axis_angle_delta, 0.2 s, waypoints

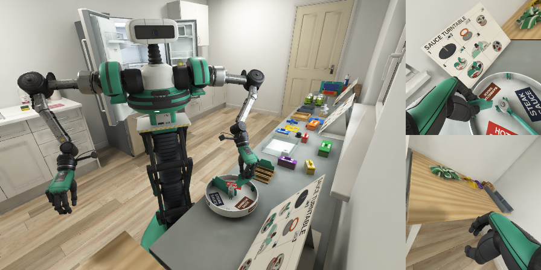R 350 -405 136, 18 -2 -98, 97 -17 18, 29, tips 15 25 124, 23 69 125, 7 69 126, -10 40 66, -22 39 60. L 383 305 125, 4 -12 -99, -98 -22 -1, 0, tips 14 -37 125, 23 -51 126, 6 -54 124, -10 -42 58, -22 -41 52. Base. Camera 1007 -52 674, -87 24 -43, 28 96 -4

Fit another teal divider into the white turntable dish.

right position: 0.0 0.1 -0.1; gripper: 2.9; thumb: 0.0 0.0 0.0; middle: 0.0 0.0 0.0; ring: 0.0 0.0 0.0; little: 0.1 0.1 -0.2
left position: 0.0 0.0 -0.2; rotation: -0.94 0.02 -0.33 6.0; gripper: 0.0; thumb: 0.1 -0.9 -0.3; index: 0.0 0.2 -0.1; middle: 0.0 0.3 -0.1; ring: 0.0 0.1 0.0; little: 0.1 0.0 0.0
base: 0.0 0.0 0.0
